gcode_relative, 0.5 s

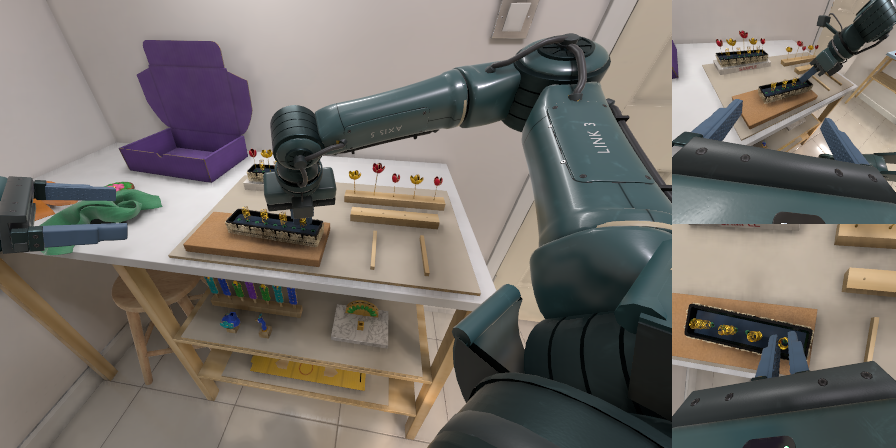R 487 -244 879, 40 -19 -90, -42 -91 0, 13. L 538 28 972, 7 -92 -38, -100 -7 0, 110. Base. Head -35 37. Camera 100 -50 1184, 65 -46 -60, -58 -82 0

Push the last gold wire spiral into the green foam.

T1 G91 G1 X0.4 Y0.2 Z-1.0 A0.0 B0.0 C0.0 S32.8
